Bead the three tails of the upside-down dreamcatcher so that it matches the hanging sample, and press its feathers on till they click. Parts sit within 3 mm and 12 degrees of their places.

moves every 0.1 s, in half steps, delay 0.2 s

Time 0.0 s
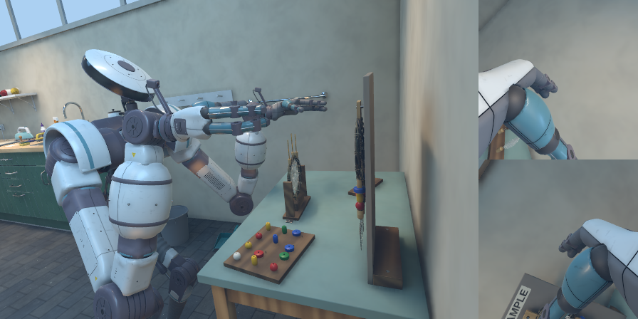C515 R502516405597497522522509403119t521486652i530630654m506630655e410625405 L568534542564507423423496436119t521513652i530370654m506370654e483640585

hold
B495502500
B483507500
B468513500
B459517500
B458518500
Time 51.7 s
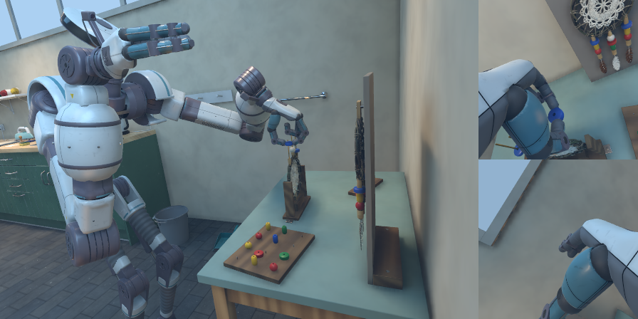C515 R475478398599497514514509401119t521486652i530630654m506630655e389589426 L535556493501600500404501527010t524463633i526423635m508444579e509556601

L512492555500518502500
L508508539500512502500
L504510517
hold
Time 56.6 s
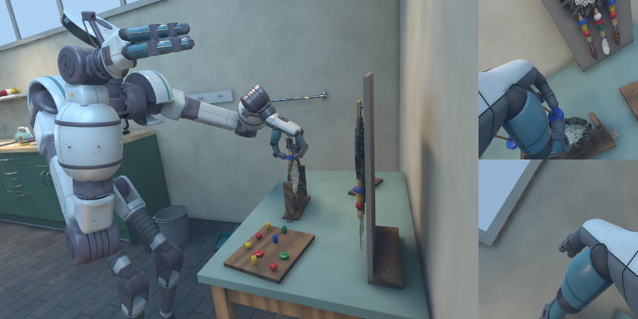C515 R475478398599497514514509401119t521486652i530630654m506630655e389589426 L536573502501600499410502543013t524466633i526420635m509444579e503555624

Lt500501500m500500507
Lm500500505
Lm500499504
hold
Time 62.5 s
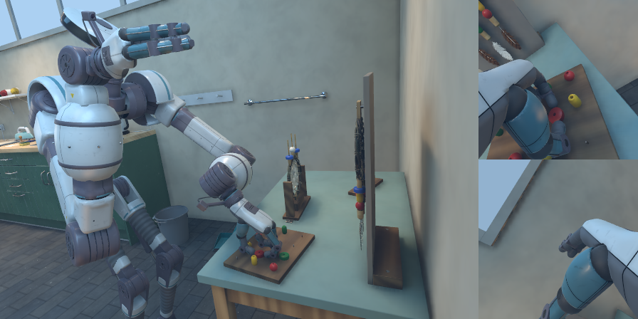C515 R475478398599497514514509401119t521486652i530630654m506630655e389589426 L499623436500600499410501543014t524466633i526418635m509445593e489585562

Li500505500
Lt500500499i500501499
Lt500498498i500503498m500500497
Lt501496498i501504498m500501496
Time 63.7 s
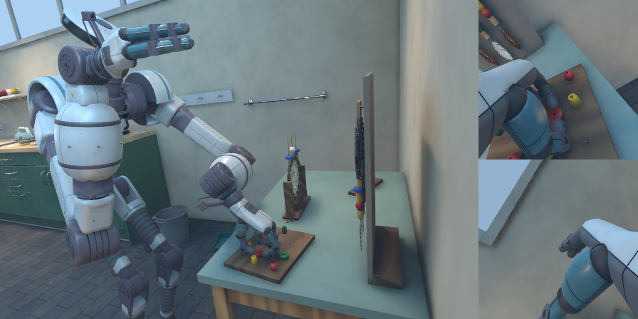C515 R475478398599497514514509401119t521486652i530630654m506630655e389589426 L498623436500600500410500543009t525464633i527422635m509446584e489585562

L504448507m500499497
L511440520
L520438536e527476526
L528438553e532472544
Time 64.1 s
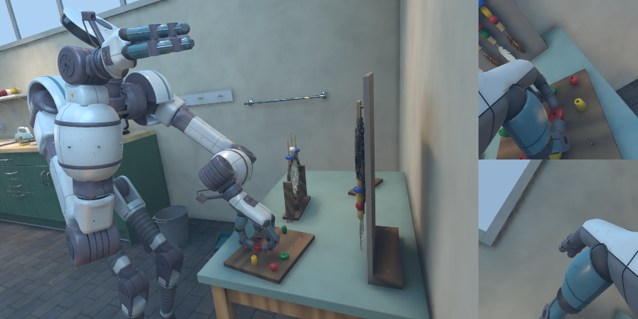C515 R475478398599497514514509401119t521486652i530630654m506630655e389589426 L499616437500600500410500543009t525464632i527422635m509446580e490583562

L537434565e532470554
L539428571e531468558
L539428573e532468560
L539428573e529466559
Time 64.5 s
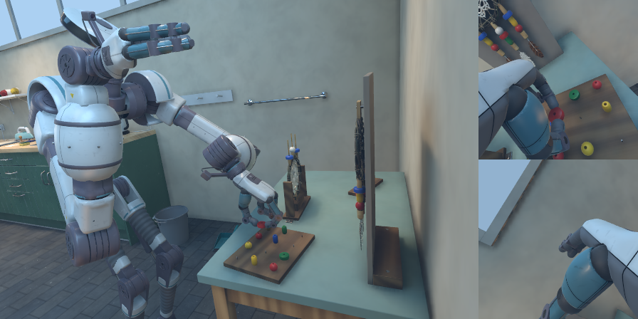C515 R475478398599497514514509401119t521486652i530630654m506630655e389589426 L504603446500600499410501543010t525464632i527422635m509445579e496578570

L541430572e527464559
L540428570
L541428572
L539428573
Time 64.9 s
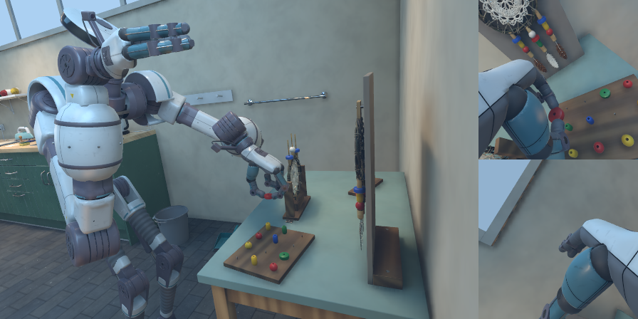C515 R475478398599497514514509401119t521486652i530630654m506630655e389589426 L514586463500600499410501543010t525464632i527422635m509445579e503569586

L539428573
L539428573e517454560
L541428572e517452560
L540426570e515452558
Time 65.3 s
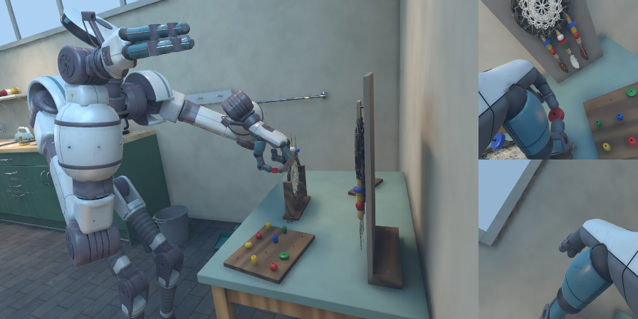C515 R475478398599497514514509401119t521486652i530630654m506630655e389589426 L521573477500600499410501543010t525464632i527422635m509445579e506564595

L539430571
L541432574
L542440578
L546456583
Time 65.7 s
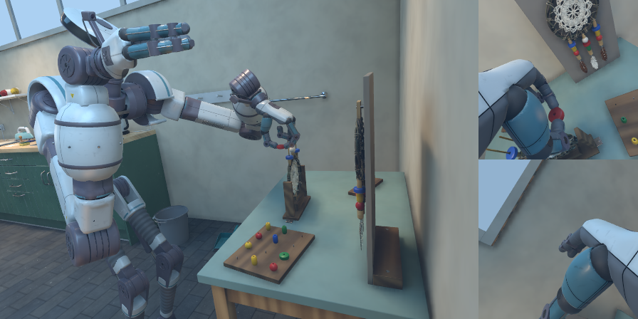C515 R475478398599497514514509401119t521486652i530630654m506630655e389589426 L529557492500600500410500543010t525464632i527422635m509445579e509554608

L547480587
L542498578
L530508554e481482563
L518508529
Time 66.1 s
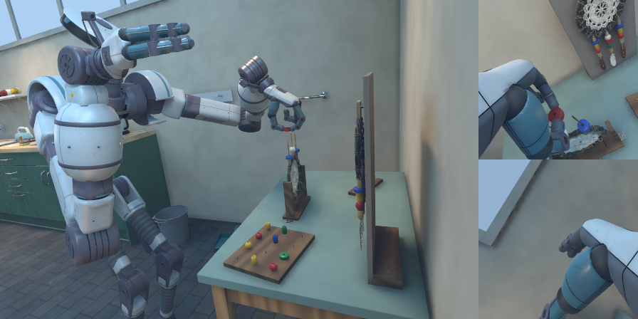C515 R475478398599497514514509401119t521486652i530630654m506630655e389589426 L540548511500600500410500543010t525464632i527422635m509445579e506546627

L507506511
hold
hold
Lt500496499i501506497m500499499
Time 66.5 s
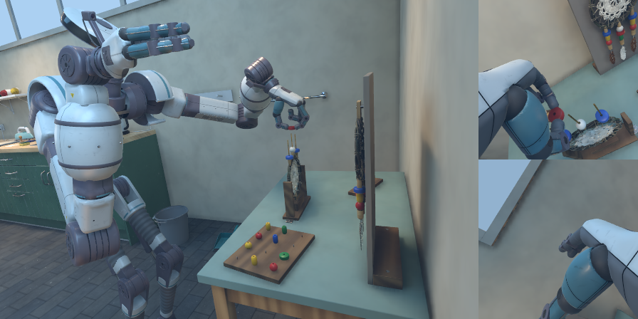C515 R475478398599497514514509401119t521486652i530630654m506630655e389589426 L543549517500600500410500543010t525464632i527422635m509445579e504544632

L498500499
L497502495
L494502491500500498500
L493502489
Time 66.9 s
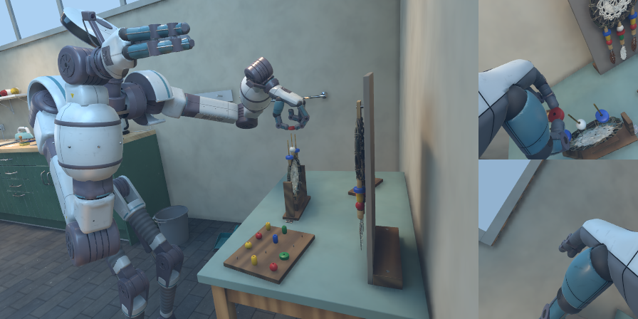C515 R475478398599497514514509401119t521486652i530630654m506630655e389589426 L543550517500600500410500543010t524464633i527422635m509444579e504544632

L493502489
L493502489
L493502489
L496504493500500498500
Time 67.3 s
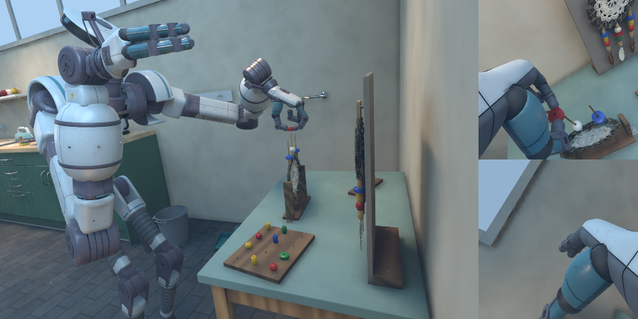C515 R475478398599497514514509401119t521486652i530630654m506630655e389589426 L541550515501600500410501543010t524464633i527423635m509444579e504545630

L499506496
L501506498
L502506500
L504506499
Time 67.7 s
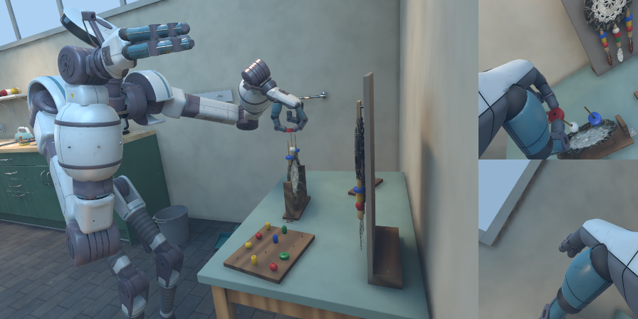C515 R475478398599497514514509401119t521486652i530630654m506630655e389589426 L541551513502600500410502543010t524464633i527423635m509444579e505546629

L504508501
L502508501
L500508502
L500510500
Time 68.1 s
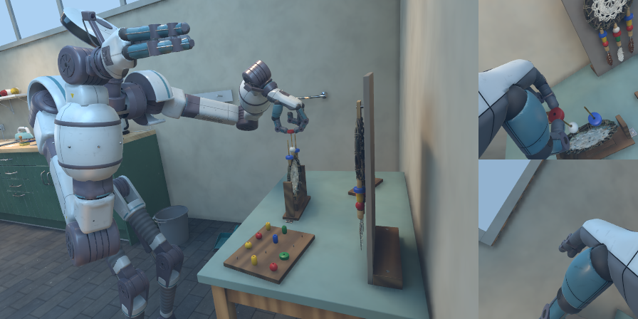C515 R475478398599497514514509401119t521486652i530630654m506630655e389589426 L541552513502600500410502543010t524464633i527423635m509444579e504547629

L500512500
L500512500
L500512500
L500512500
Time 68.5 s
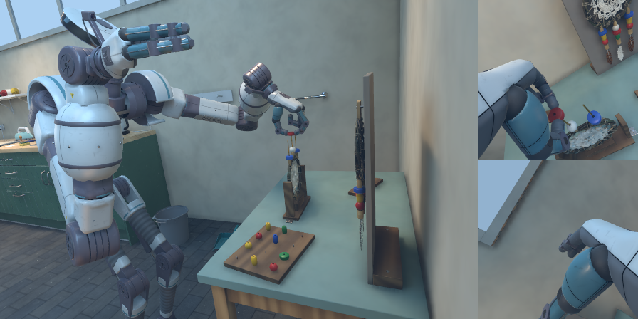C515 R475478398599497514514509401119t521486652i530630654m506630655e389589426 L541554513502600500410502543010t524464633i527423635m509444579e504547630

L500512500
L500510500
hold
L498502500
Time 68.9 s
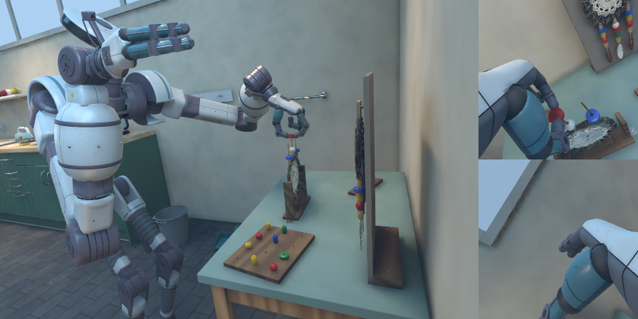C515 R475478398599497514514509401119t521486652i530630654m506630655e389589426 L541557513502600499410502543010t524464633i527423635m509444579e503548631

hold
hold
L500506500
L502514500
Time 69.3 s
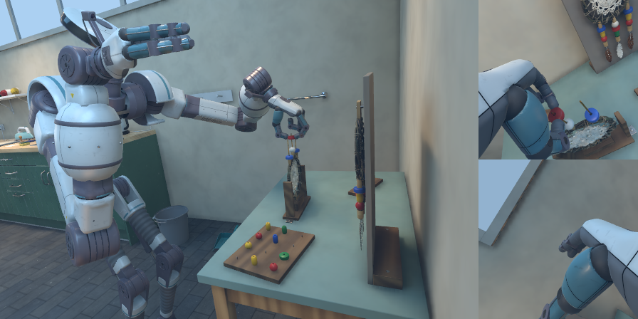C515 R475478398599497514514509401119t521486652i530630654m506630655e389589426 L541557513502600499410502543010t524464633i527423635m509444579e503548631

L502526500
L500532500
L500530500
L500520500t500497499i501504498
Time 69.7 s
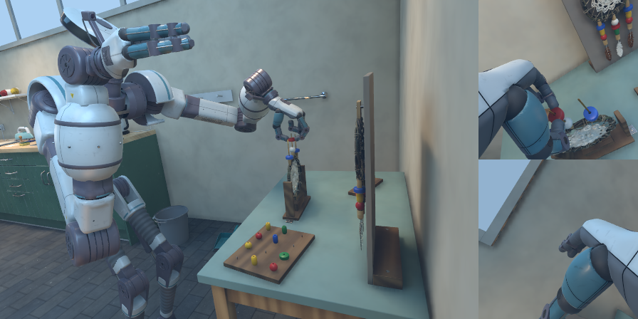C515 R475478398599497514514509401119t521486652i530630654m506630655e389589426 L541560513502600500410502543010t524464633i527423635m509444579e502549632

L500508500t500499500i500502500
L500502500t500501500i500499500
hold
Lt500501500
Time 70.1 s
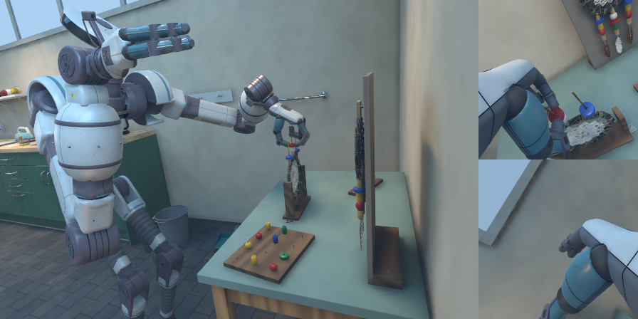C515 R475478398599497514514509401119t521486652i530630654m506630655e389589426 L541565513502600500410502543011t524464633i527422635m509444579e501551633

Lt500501500i500499500
Lt500504500i499497500
Lt500508501i499491500m500501504
Lt500508500i499491500m500502509
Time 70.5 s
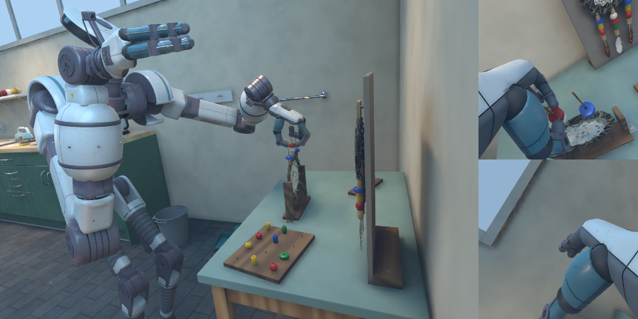C515 R475478398599497514514509401119t521486652i530630654m506630655e389589426 L541565513502600500410502543013t524465633i527421635m509444579e501551633

Lt500504500m500502509
Lm500501509
Lm500500506
hold
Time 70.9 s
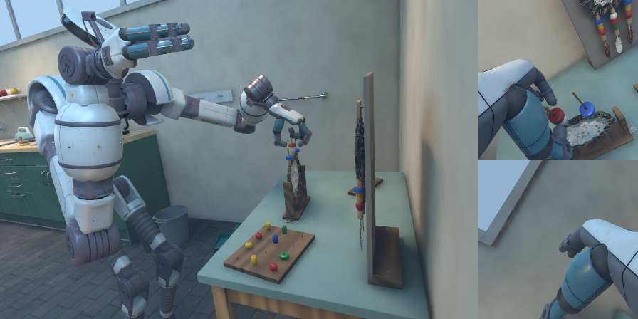C515 R475478398599497514514509401119t521486652i530630654m506630655e389589426 L541565513502600500410502543025t524474633i525411635m509446587e501551633

hold
L500490500m500500501
L500476500
L500454500
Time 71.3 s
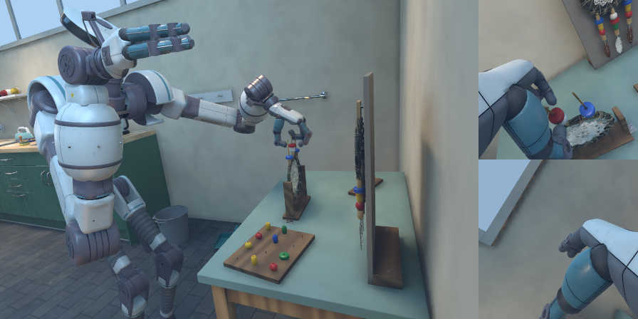C515 R475478398599497514514509401119t521486652i530630654m506630655e389589426 L541565513502600500410502543024t524473633i525411635m509446592e501551633

L500438500e517476487
L500428500e520472482
L500430500e520474481
L500446498
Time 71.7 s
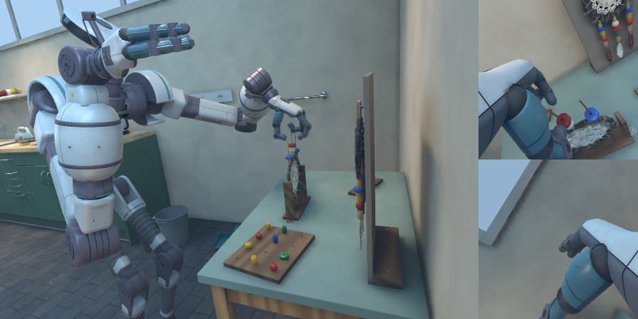C515 R475478398599497514514509401119t521486652i530630654m506630655e389589426 L541556513502600499410502543024t524473633i525411635m509446593e503548631

L500466498
L500486500
hold
hold
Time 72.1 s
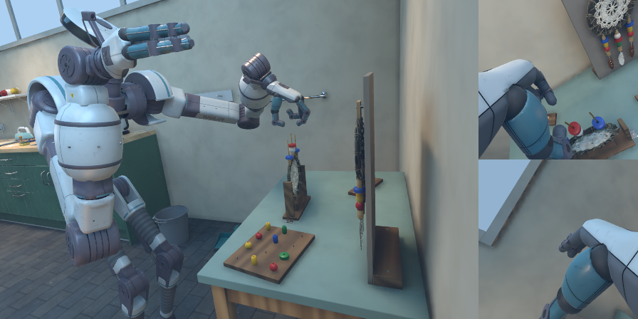C515 R475478398599497514514509401119t521486652i530630654m506630655e389589426 L541545513502600499410502543024t524473633i525411635m509446593e506544627

L500500500
hold
Lt500502504i499495506m500500505
Lt500512515i501483517m499497525
Lt502526519i502469518m498472550
Lt498535514i505467511m500433554
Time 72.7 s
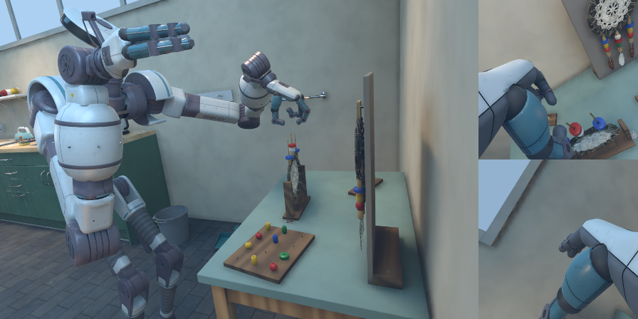C515 R475478398599497514514509401119t521486652i530630654m506630655e389589426 L541544513502600500410502543025t524474634i525410637m509446594e507544627

Lt497528504i506482503m502436534
Li506495501m503452511
Li504497500m501479500
hold
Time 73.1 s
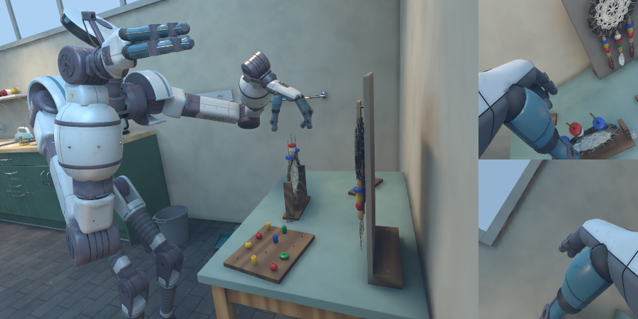C515 R475478398599497514514509401119t521486652i530630654m506630655e389589426 L541544513502600500410502543106t523508653i529373654m508391654e507544627

Li501497499
Lt500501500
hold
hold
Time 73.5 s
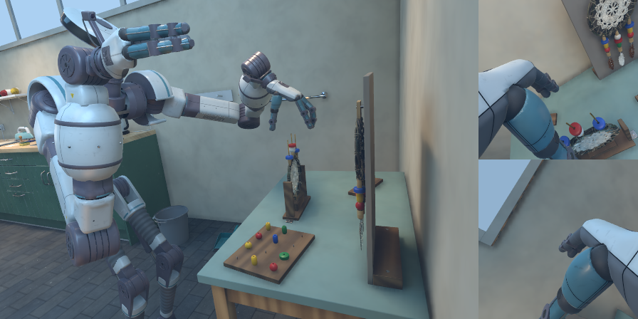C515 R475478398599497514514509401119t521486652i530630654m506630655e389589426 L541544513502600500410502543119t522513652i533370654m509370655e507544627

hold
L491510490t500494502i500503501m500501500
L482522476t500491502i500507501m500504500
L464540457500502500500t500488501i500510501m500507500
L452554442500504500500t500488500i500510500m500510500
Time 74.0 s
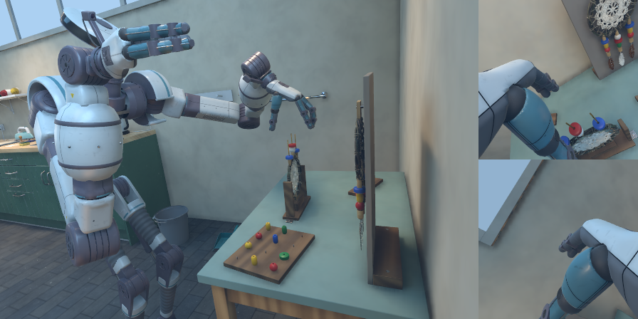C515 R475478398599497514514509401119t521486652i530630654m506630655e389589426 L541545513502600499410502543119t522513652i533371654m509370655e507544627

L444566434500504502500t499490500i500509500m500511500
L446570433500504502500t499491500i500510500m500511500
L448574435500504500500t500490500i500510500m500511500e495542454
L449578439500504500500t500489500i500511500m500511500
